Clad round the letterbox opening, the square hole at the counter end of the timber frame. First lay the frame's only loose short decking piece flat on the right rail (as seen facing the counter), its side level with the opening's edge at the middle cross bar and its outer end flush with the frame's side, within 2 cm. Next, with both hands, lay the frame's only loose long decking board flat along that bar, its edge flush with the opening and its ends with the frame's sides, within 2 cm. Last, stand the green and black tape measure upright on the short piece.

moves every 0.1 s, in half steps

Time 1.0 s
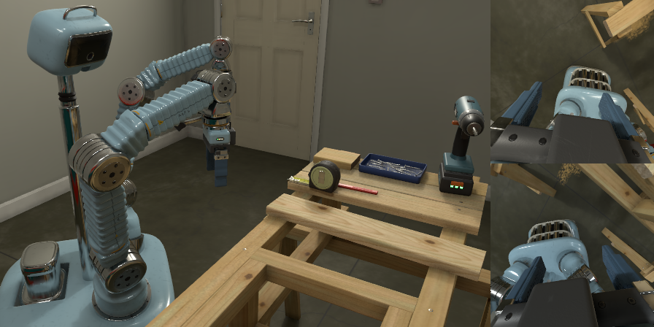C522 R482621517500600500526500403094e424593472 L481614622500600500526500403094e410593623

R498498499 L498498499
R498492499 L497492500
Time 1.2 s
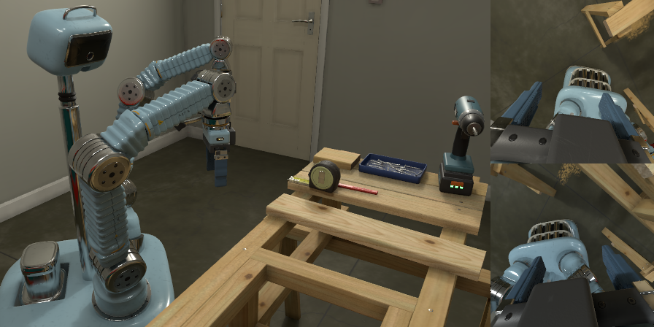C522 R482621517500600500526500403094e424593472 L481614622500600500526500403094e410593623

R498480499e500482500 L497478500e500482500
R499462502e500464500 L499462502e500464500
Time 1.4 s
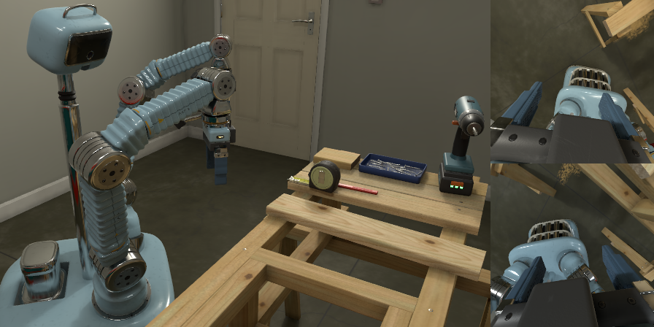C522 R482619517500600500526500403094e424592472 L481612622500600500526500403094e410592623

R499448502e502452501 L500448500e503452500
R497440500e505452504 L498440499e507454498
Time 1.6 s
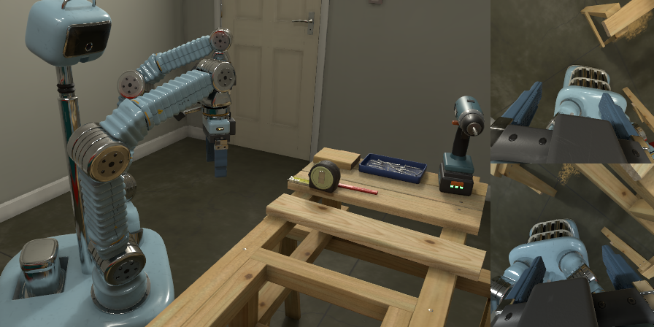C522 R482613518500600500526500403094e424587472 L481607622500600500526500403094e410588623

R498444499e503454503 L498444499e507456498
R498450499e502454501 L497450500e503456500
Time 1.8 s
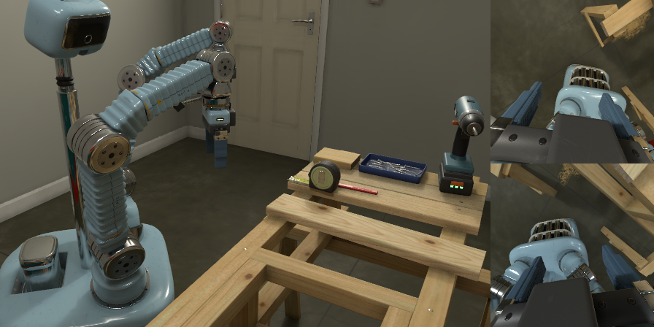C522 R482608517500600500526500403094e424583472 L481601622500600500526500403094e411583623

R498456499e500456500 L499456502e500456500
R497458500e498456499 L497458500e497454500
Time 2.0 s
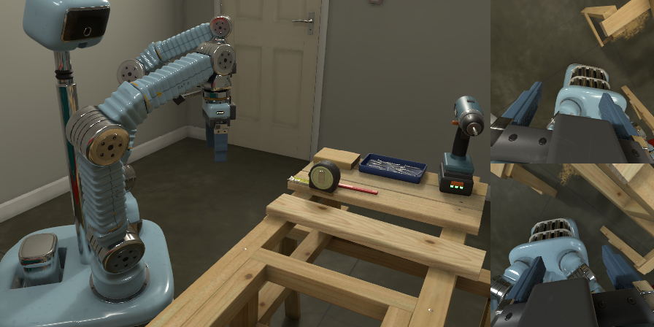C522 R482604517500600500526500403094e424578472 L481597622500600500526500403094e411579623

R497468500e497458497 L498468499e493458502
hold
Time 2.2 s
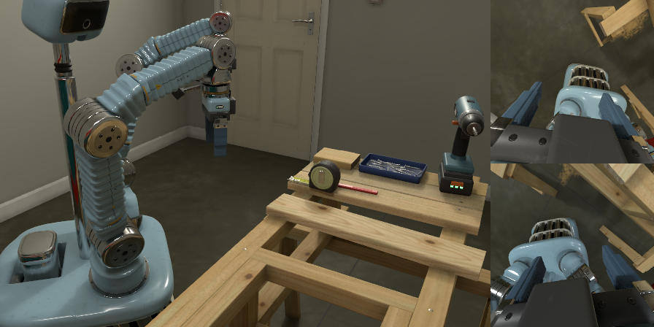C522 R482601517500600500526500403094e424574472 L481595622500600500526500403094e410574623

hold
hold
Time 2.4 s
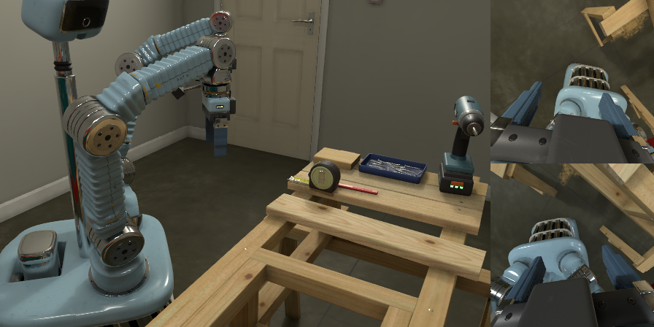C522 R482602517500600500526500403094e424573472 L481595622500600500526500403094e410573623

hold
hold
R520500516499506494500
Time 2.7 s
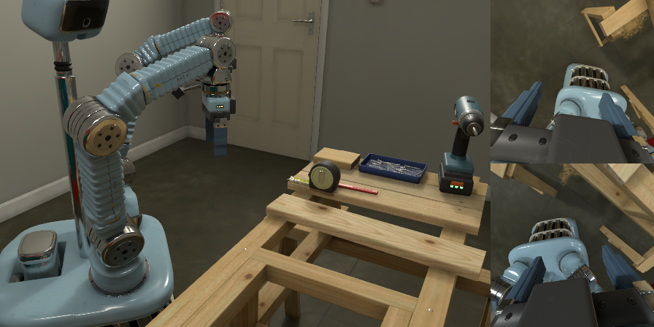C522 R482601517500600500526500403094e424573472 L481595622500600500526500403094e410573623

R542504534499512489500
R562508550497518482500
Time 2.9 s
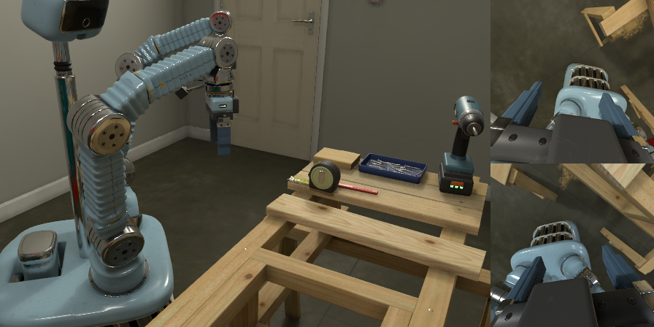C522 R485602520503600499522499403094e426573474 L481595622500600500526500403094e410573623

R574510558498520477500
R584512565499522476500
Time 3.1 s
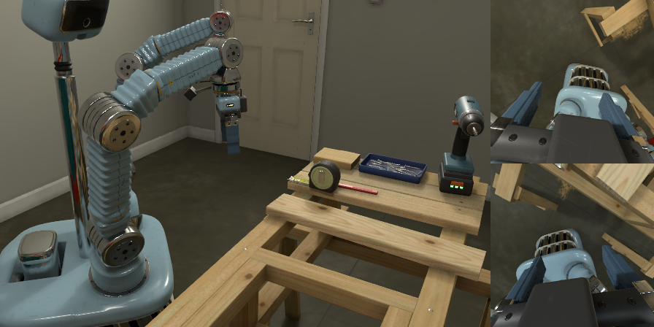C522 R493603526510599498516496401094e431572477 L481595622500600500526500403094e410573623

R588512569497524475500
R591512572497526475500
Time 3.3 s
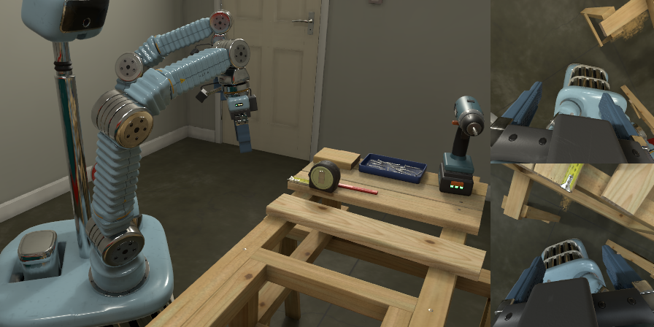C522 R501605533517598496507494400094e437572482 L481595622500600500526500403094e410573623

R590510570496526473500
R590510570497524472500
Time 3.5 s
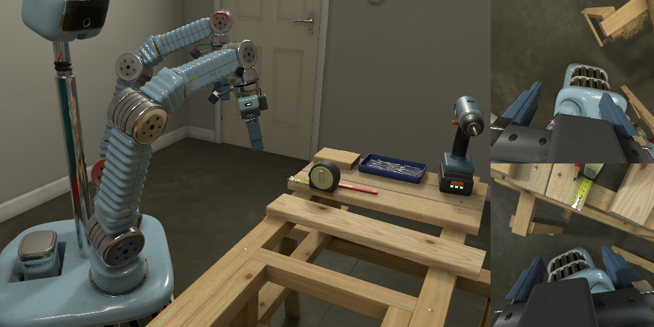C522 R510606539524597492498493400094e443572488 L481595622500600500526500403094e410573623

R591512569497524472500
R591512569499524473500
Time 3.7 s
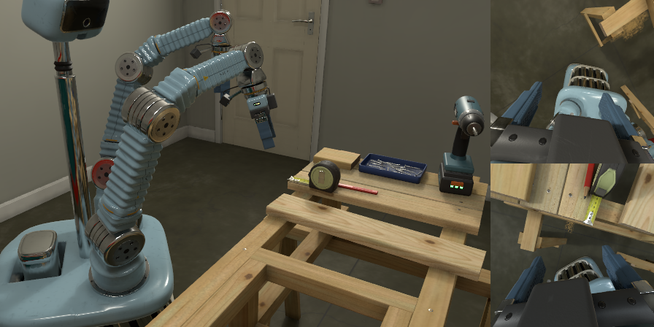C522 R519607546532594489489492401094e449574495 L481595622500600500526500403094e410573623

R591510569499526473500
R591510569497526472500
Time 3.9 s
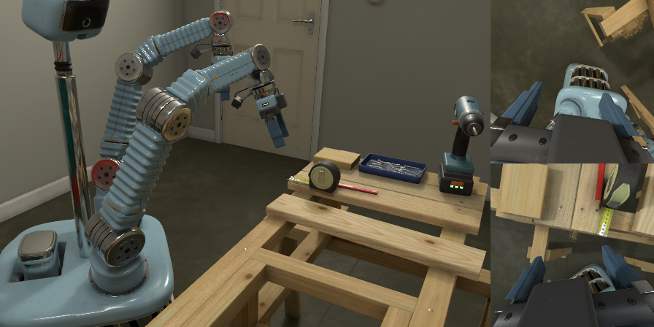C522 R528609553539591485480493402094e455576504 L481595622500600500526500403094e410573623

R589510567497526472500
R592512562497524472500
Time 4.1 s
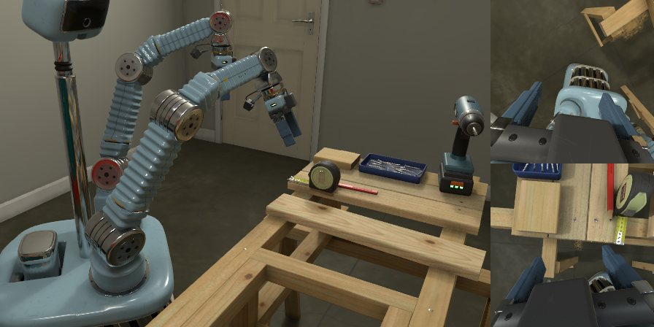C522 R537610560545587480470493405094e460579513 L481595622500600500526500403094e410573623

R595514557497524472500
R595520536497522475500
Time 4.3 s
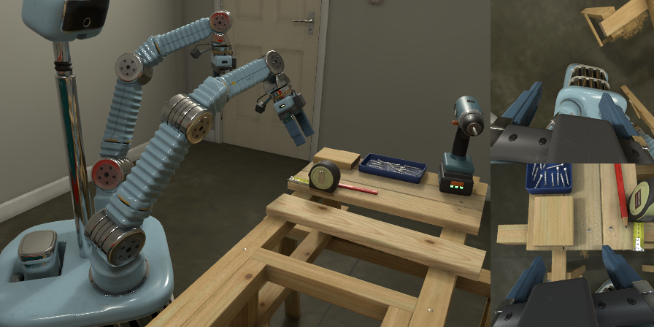C522 R546612566550583475462495408094e465585523 L481595622500600500526500403094e410573623

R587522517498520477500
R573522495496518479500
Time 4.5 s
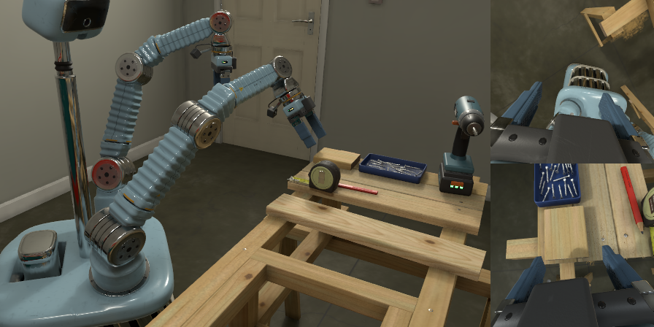C522 R555614568554579471456497410094e469591530 L481595622500600500526500403094e410573623

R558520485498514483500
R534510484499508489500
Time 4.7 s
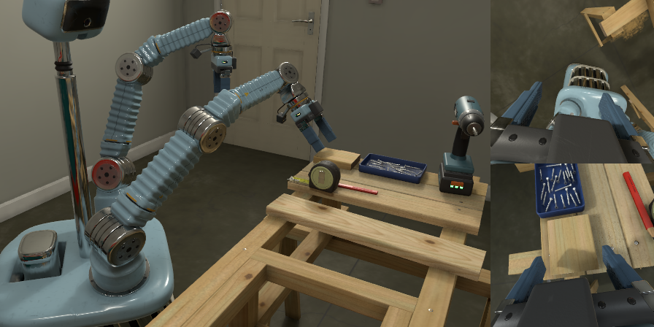C522 R561617567557576467451499413094e472595533 L481595622500600500526500403094e410573623

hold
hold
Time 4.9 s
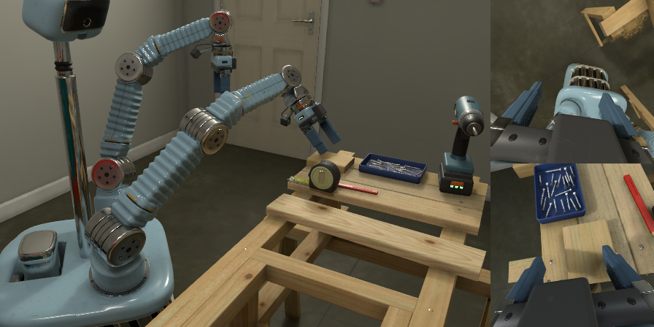C522 R563617566558574466450500414094e472595533 L481595622500600500526500403094e410573623

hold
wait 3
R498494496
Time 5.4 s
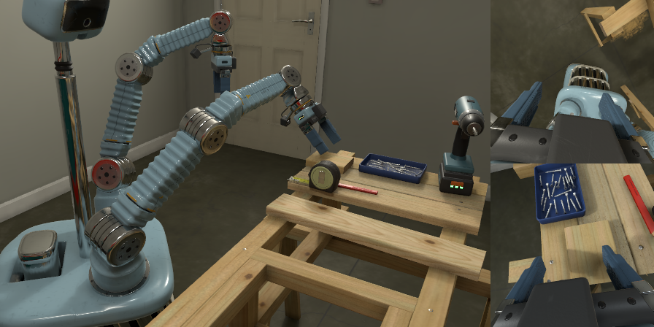C522 R563617566558574466450500414094e472595533 L481595622500600500526500403094e410573623

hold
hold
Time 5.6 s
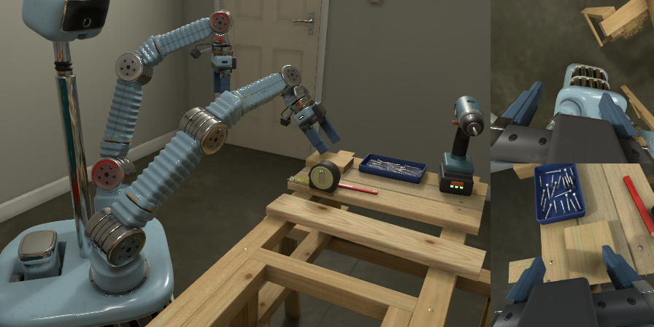C522 R563617566558574466450500414094e472595533 L481595622500600500526500403094e410573623

hold
R484498485502502504500
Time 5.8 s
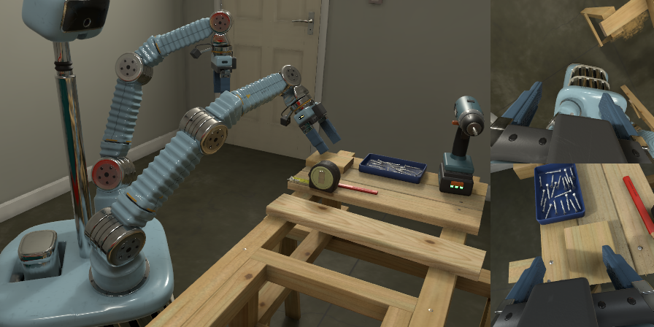C522 R563617566558574466450500414094e472595533 L481595622500600500526500403094e410573623

R471498472504502508500
R467498465505502509500
